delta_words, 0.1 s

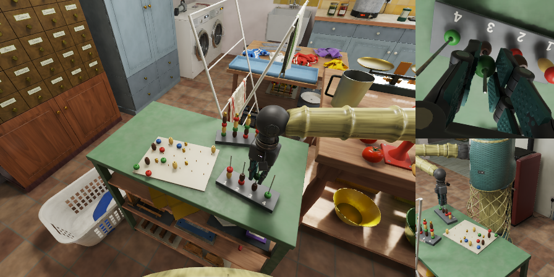R 174 561 426, 0 100 0, -84 0 54, 20. Base. Head 0 43. Camera 680, 0 68 74, 100 0 0

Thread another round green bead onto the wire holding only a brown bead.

R down 27 tipaway 0 close 3 B500500500
